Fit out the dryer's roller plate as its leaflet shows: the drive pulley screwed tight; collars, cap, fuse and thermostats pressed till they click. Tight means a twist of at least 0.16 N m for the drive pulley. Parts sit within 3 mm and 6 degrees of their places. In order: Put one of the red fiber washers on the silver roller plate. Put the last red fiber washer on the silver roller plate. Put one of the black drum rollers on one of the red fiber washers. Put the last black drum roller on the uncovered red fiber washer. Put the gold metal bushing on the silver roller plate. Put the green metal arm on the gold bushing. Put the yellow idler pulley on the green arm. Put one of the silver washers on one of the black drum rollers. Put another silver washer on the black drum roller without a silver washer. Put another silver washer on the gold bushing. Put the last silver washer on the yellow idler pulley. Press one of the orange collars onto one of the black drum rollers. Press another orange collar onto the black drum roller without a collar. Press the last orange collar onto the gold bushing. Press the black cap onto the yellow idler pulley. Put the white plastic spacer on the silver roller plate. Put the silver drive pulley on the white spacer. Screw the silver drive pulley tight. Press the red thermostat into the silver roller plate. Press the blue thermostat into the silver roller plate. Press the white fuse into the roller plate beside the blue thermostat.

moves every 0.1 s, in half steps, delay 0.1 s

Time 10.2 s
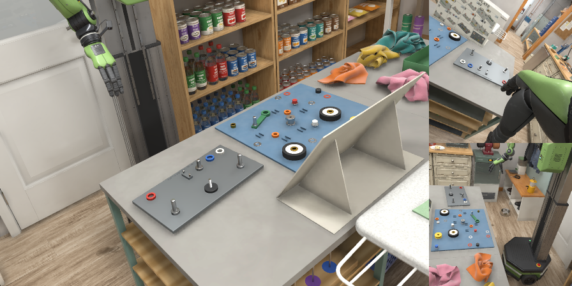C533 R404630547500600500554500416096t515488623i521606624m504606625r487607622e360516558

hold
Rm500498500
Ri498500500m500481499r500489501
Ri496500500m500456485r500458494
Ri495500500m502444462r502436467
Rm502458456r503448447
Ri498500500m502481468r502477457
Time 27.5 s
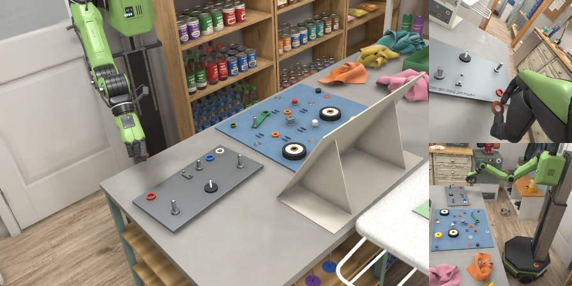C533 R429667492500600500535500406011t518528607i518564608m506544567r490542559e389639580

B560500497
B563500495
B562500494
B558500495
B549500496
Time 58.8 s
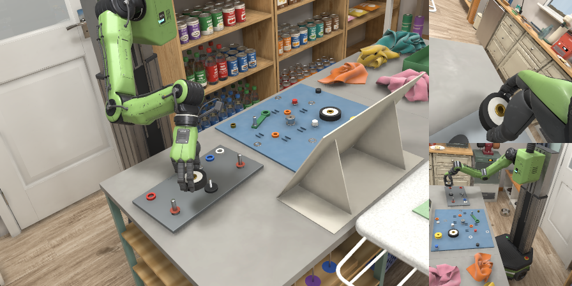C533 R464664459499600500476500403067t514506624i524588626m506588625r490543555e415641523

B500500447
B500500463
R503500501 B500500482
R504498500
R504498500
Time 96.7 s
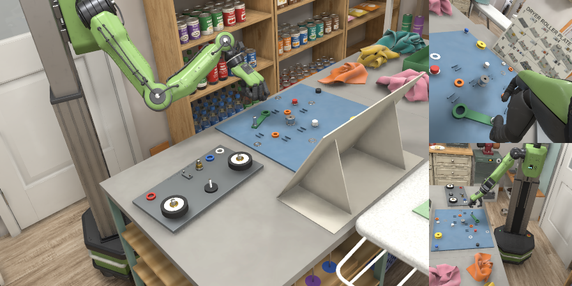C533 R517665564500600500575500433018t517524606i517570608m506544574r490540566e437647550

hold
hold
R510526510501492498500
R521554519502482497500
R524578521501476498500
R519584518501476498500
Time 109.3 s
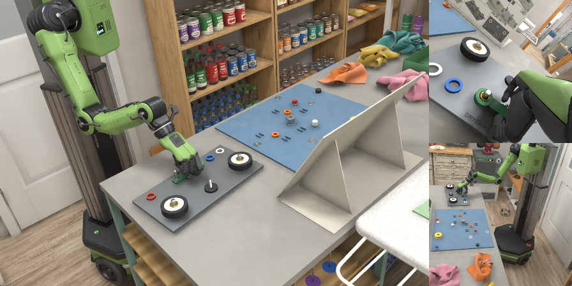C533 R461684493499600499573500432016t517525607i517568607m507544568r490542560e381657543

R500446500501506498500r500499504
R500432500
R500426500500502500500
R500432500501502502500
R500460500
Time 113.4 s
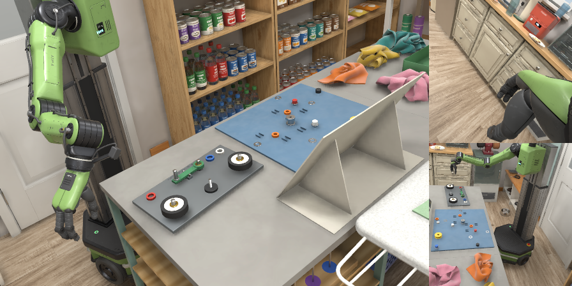C533 R403665424500600501454501411058t515510625i524583625m506583625r490540566e366629502

R499498502
hold
hold
B500500503
B499500515
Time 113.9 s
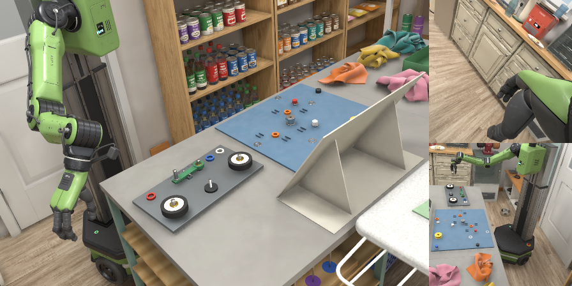C533 R403665424500600500454500411058t515510625i524583625m506583625r490540566e365630502

B497500531
R505500503 B495500548
B494500560
B493500570
R502498502500500500500 B493500573
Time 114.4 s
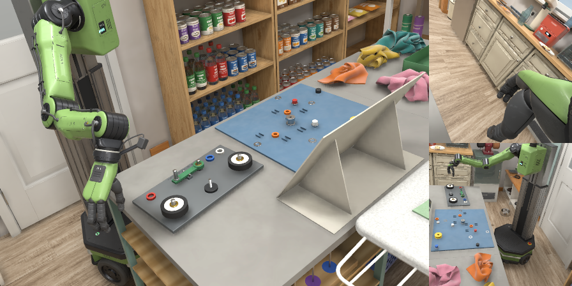C533 R429665433500600500468500405058t515510625i524583625m506583625r490540566e383630505

B493500573
B494500568
B495500559
R498500500 B496500546
B497500531
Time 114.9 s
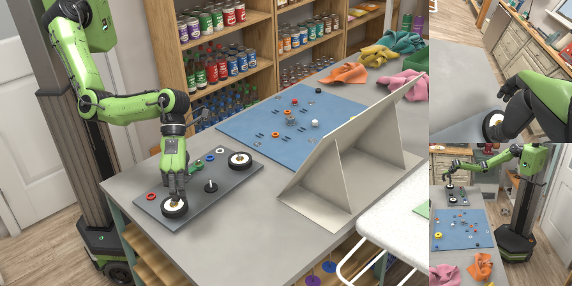C533 R466665454500600500490500400058t515510625i524583625m506583625r490540566e402630512

R498500498 B499500515
R498500498 B505500510
B517500518
B531501534
B544502549
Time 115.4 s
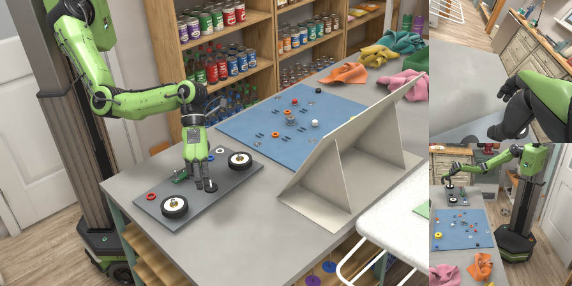C533 R479665462500600500498500400058t515510625i524583625m506583625r490540566e412630516

R509504504 B554503561
B561503568
R501498502 B565504572
R499498502 B565504574
B563504572
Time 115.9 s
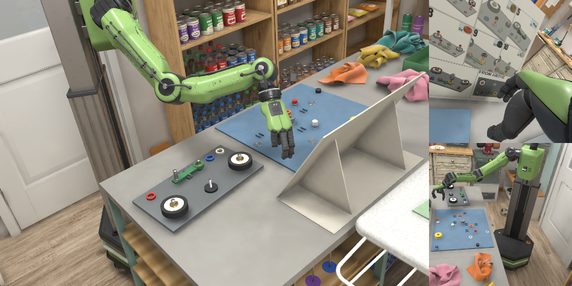C533 R546665497500600500522500403058t515510625i524583625m506583625r490540566e473630535

B556503564
B548503554
B536502541
R495496497 B523501525
hold
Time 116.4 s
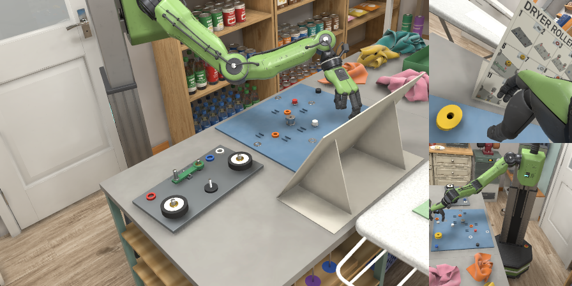C533 R589665535500600500541500409058t515510625i524583625m506583625r490540566e505630554

R495498494
hold
hold
hold
hold
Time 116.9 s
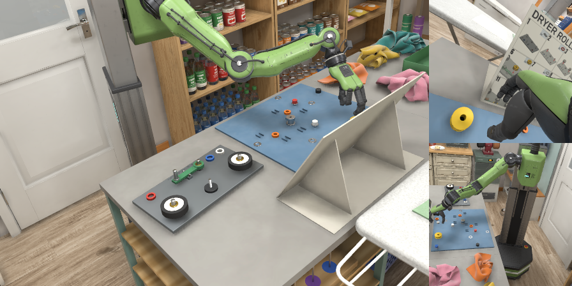C533 R592665537500600500542500409058t515510625i524583625m506583625r490540566e508630556

hold
hold
hold
hold
R515512513500486500500
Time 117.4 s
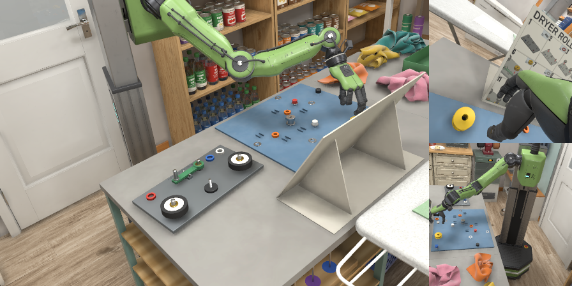C533 R592665538500600500542500409058t515510625i524583625m506583625r490540566e508630556

R529526528500474500500
R537538537500466500500
R539544535500466500500
R528558525500472500500
R517566514500480500500
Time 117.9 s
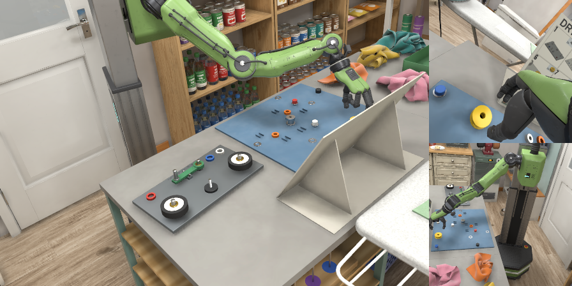C533 R600674545499600500562500422058t515510625i524583625m506583625r490540566e510631562

R505556506501488498500
R500536503501494498500
R499516502
hold
hold
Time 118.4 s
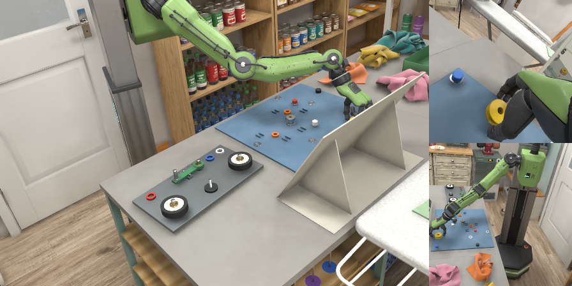C533 R601684546500600500568500427058t515510625i524583625m506583625r490540566e509633564

Rt500504500i500496500m500496500
Rt500505500i500495500m500495500
Rt500505500i500495500m500495500
Rt500504500i500495500m500495500
Rt500504500i500495500m500495500
Rt500504500i500495500m500495500
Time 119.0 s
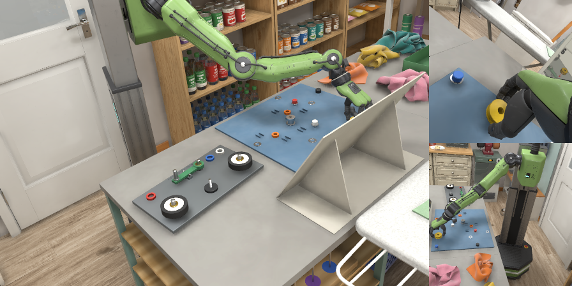C533 R601684546500600500568500427047t515515625i524578625m506578625r490540566e509633564

Rt500504500i500495500m500495500
Rt500504500i500495500m500495500
R500500500t500505500i500495500m500495500
Rt500501500i500499500m500499500
Rt500507499i500498499m500498499r500500499
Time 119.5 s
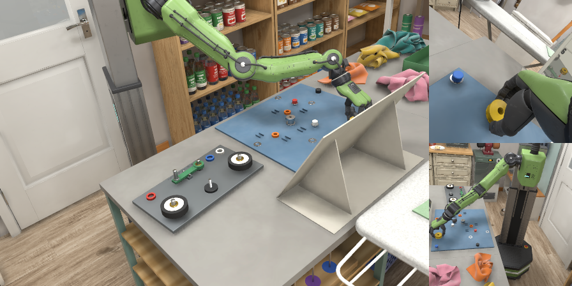C533 R601684546500600500568500427037t515519625i524570626m506571626r490540566e509633564

Rt501512497i499496498m500496498r500500497
Rt501516497i499493499m500494498
Rt501514497i499493499m500493498r500500497
Ri499492499m500492498r500500497
Rr500500497
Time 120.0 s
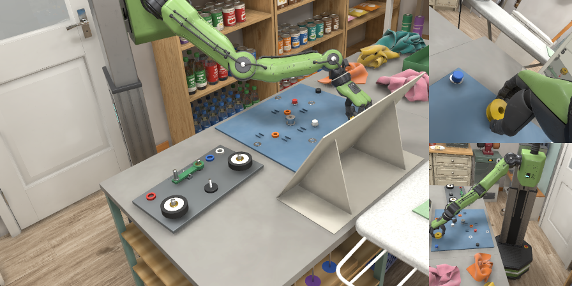C533 R601684546500600500568500427034t515522624i524571625m506571625r490540563e509633564

Rr500500497
R500498500
R500490500r500501497
R500476500500504500500
R500454500500506500500
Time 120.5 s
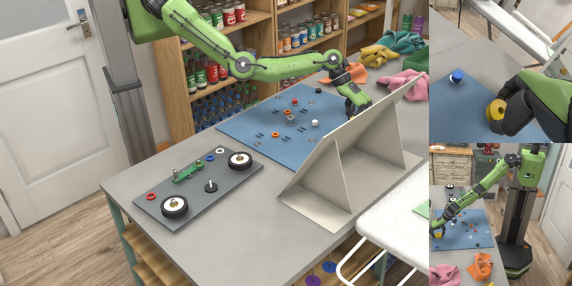C533 R601683546500600500568500426034t515522624i523570625m506570625r490541558e510633564

R498434503500508500500r500501498
R492424519500508500500
R482426539
R470452562500494500500
R460480582500486500500
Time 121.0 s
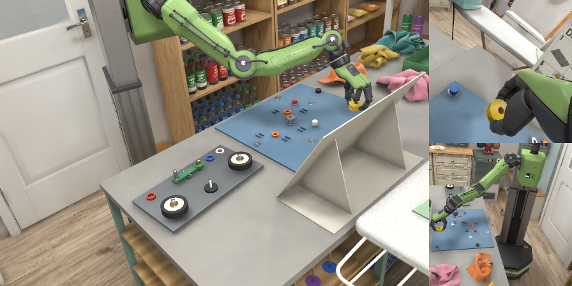C533 R599668549500600500564500423034t515522624i523570625m506570625r490542556e510632562

R455498593500478503500
R455500596500474503500
R455500596502470501500
R457502594502468501500
R459502591502466501500
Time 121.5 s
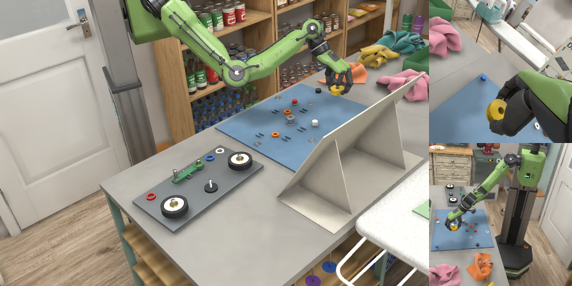C533 R588664572500600500577500436034t515522624i523570625m506570625r490542556e502641565

R461502588500464500500
R463500582500466500500
R467500573502470501500
R480500548502482501500
hold
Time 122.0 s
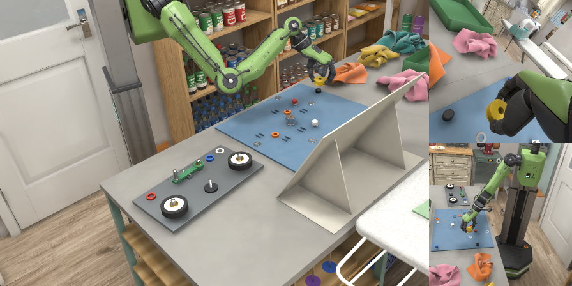C533 R578664594500600500593500463034t515522624i523570625m506570625r490542556e495650574

hold
hold
hold
hold
hold
R499500502500498500500
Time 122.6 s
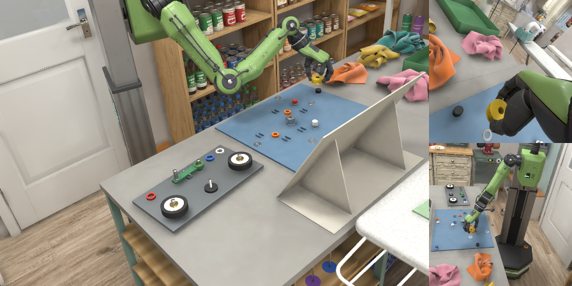C533 R578665595500600500593500464034t515522624i523570625m506570625r490542556e495650574

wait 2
R500500500
hold
B500500498
B500500491
B500500480
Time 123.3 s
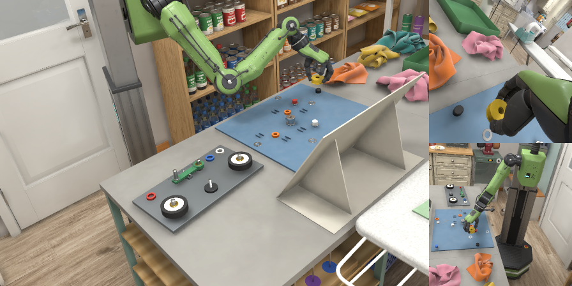C533 R577665594500600500593500464034t515522624i523570625m506570625r490542556e494650573

B500500468
R499500497 B500500458
B500500449
R498500499500502500500 B500500441
B500500434
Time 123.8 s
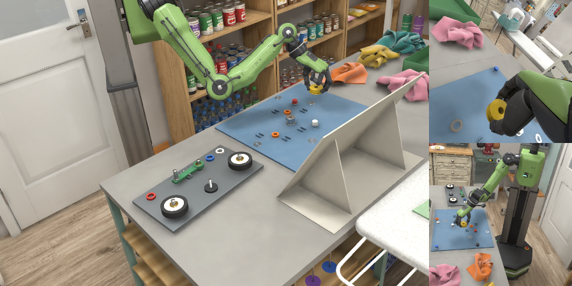C533 R571665572500600500588500452034t515522624i523570625m506570625r490542556e488650565

B500500427
R501498498 B500500422
B500500418
B500500416
R498500501 B500500415
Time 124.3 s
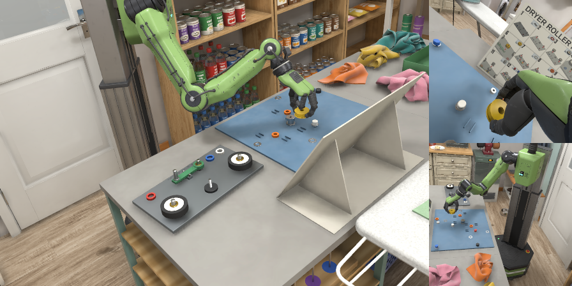C533 R551665532500600500571500429034t515522624i523570625m506570625r490542556e469650549

B500500417
B500500419
B501500422
B501500427
B500500433
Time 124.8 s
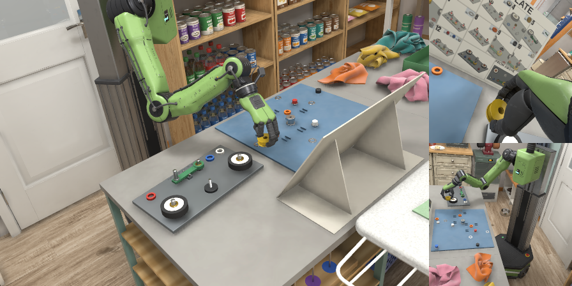C533 R517665498500600500547500412034t515522624i523570625m506570625r490542556e443650537

B500500440
R500498500 B500500450
B501500459
B501500469
R502500501t499513498r499501500 B501501479
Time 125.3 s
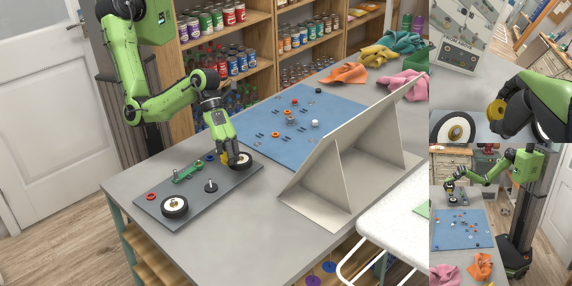C533 R492665481500600500530500405034t515522624i523570625m506570625r490542556e425650533

B500501489
R502498501500498500500 B493501489
B480501476
R494498502500500500500t502514497i500493498 B466502461
B457502454
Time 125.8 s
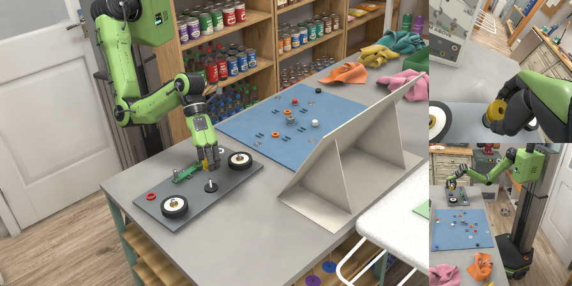C533 R476665478499600500523501403034t514521624i523570625m506570625r489543556e415650535

B456502454
B465501462
B480500479
hold
R508504494
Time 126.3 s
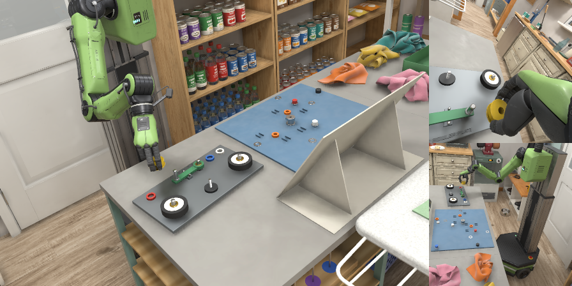C533 R441664483501600500510500400034t515521624i524569625m507570625r489543556e387650547

hold
hold
hold
hold
hold
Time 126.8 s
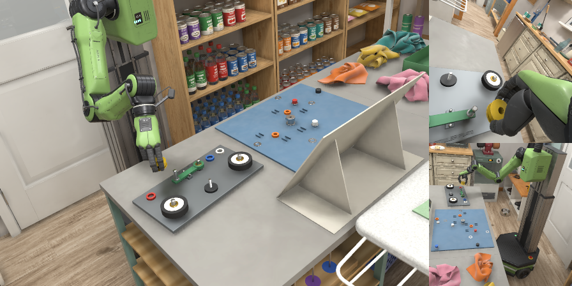C533 R443665482500600500510500400034t515521624i524569625m507570625r489543556e387650547

hold
hold
hold
R515502503500494500500
R529504507500486500500t502514498
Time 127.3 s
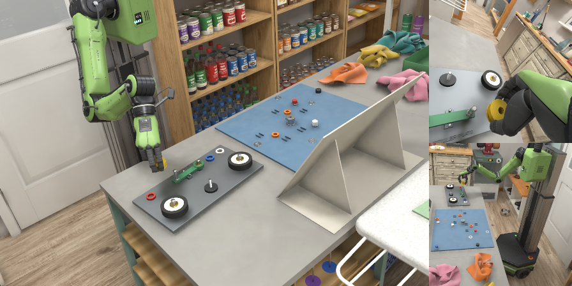C533 R443665482500600500511500401034t515521624i524569625m507570625r489543556e388650547

R536504508500482500500
R536504508500484500500
R533508507499486498500
R529516507499486498500
R518526504500490500500
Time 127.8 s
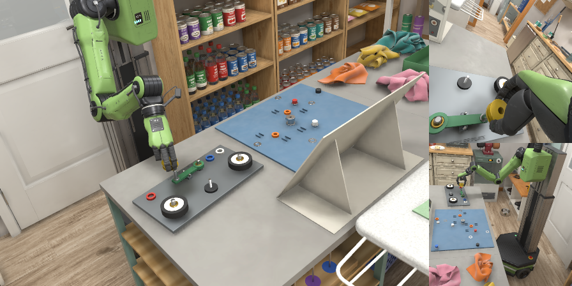C533 R451666484500600500524500403034t516521625i524570625m507570625r489543556e393651549

R507532501500494500500
R500536500
R498536501500498500500
R501530502500498500500
R501522502
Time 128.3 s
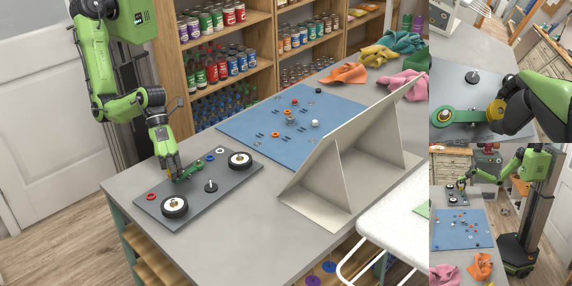C533 R452675484500600500528500404034t516521625i524570625m507570625r489543556e392653552

R500512500
R500506500
hold
hold
Rt501511498i499495499m499494498
Rt500504500i500498500m500498500
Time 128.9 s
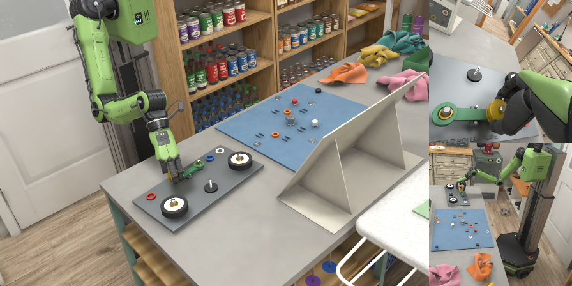C533 R453677484500600500529500404034t516521625i524570625m507570625r489543556e392653553

Rt500499500i500501500m500501500
Rt500498500i500502500m500502500
Rt500497500i500503500m500504500
Rt500496500i500504500m500504500
Rt500493500i500509500m500508500r500498504
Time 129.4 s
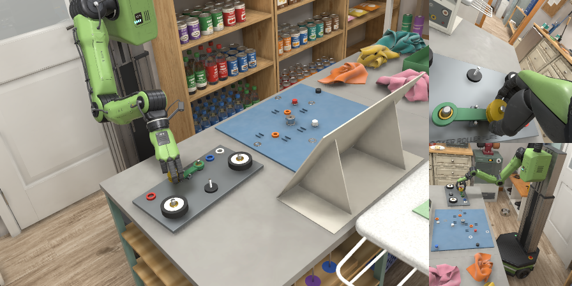C533 R453677484500600500529500404040t515518625i524573625m506573625r489543556e392653553

Rr500499505
Rt500497500m500505500r501499505
Rr501499505
R500496500i499500500r501499505
R500480500r500499504
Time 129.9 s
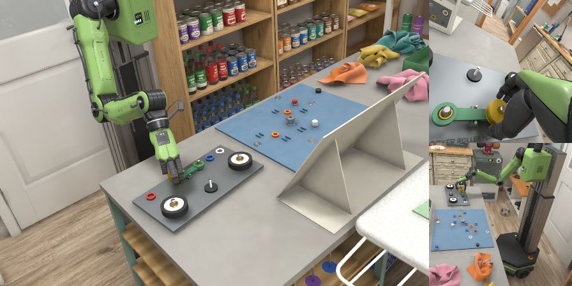C533 R453677484500600500528500404054t515512625i524581625m506581625r490541562e392653553

R500462500500502500500
R500444500500504500500
R500438500500504500500
R500458500
hold
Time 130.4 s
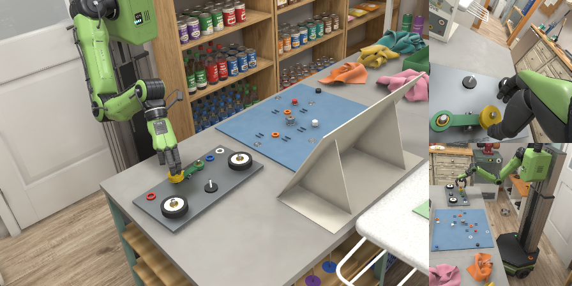C533 R452667484500600500526500404053t515513625i523581625m506581625r490540566e394651550

hold
R500500500
hold
Rt500498500i500504501m500495498
Rt500490500i497512501m499482489
Rt500481500i495520500m499469471
Rt500479498i494520498m500469458
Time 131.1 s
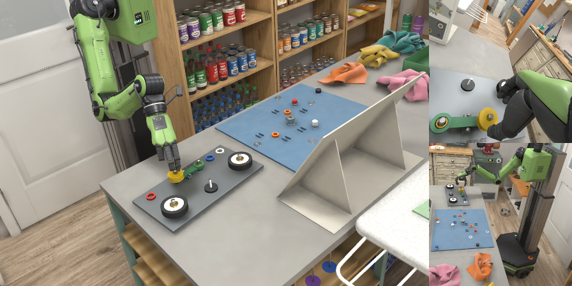C533 R452665484500600500526500403057t515507625i522589626m506568619r490540566e394650549

Rt500485497i494513497m501483464
Rt500493498m501494478
hold
Rm500499496
R503500505t500509501i500496501
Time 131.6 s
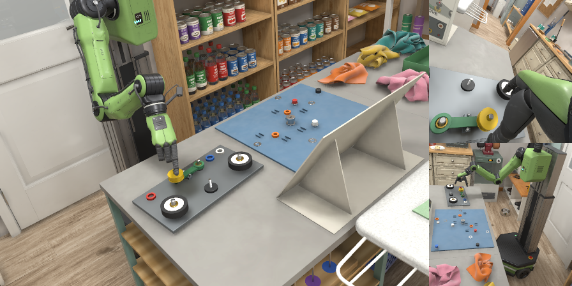C533 R452665484500600500526500403072t515488623i515606624m506544576r490540566e394650549

R519500528500488500500t500516501i500488502
R538500555500476500500t500515498
R550498573500466500500t500512493i500486496
R554498578500464500500t500512485i500489490
R554500576500464500500t501510485i501487484
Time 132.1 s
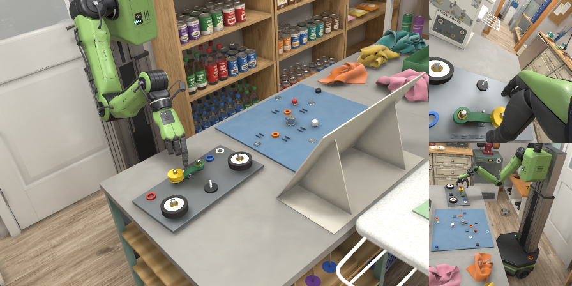C533 R460665495500600500543500410044t515507620i515589624m506543574r490540566e399654557

R554502576500464500500t501512489i501490486
R550500573500464500500t500505495i501490492
R547498568500468500500i500497497
R530500543502480499500t500503499i500496499
Rt501505499i501495498m500500499r500500499
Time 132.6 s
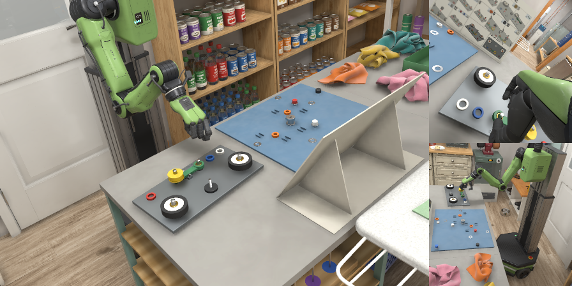C533 R471665512500600499566499425025t516519606i516574608m506543574r490540566e407657567

Rt500502500i500498500m501500500r500500501
Rt501505499i501494498m500500499r500500499
Rt500499501i500501501m500500501r500500501
R503498501500500500500t501503499i501495499m500500499r500500499 B500500506
Rt500498501i499503502m500500501r500500501 B500500516
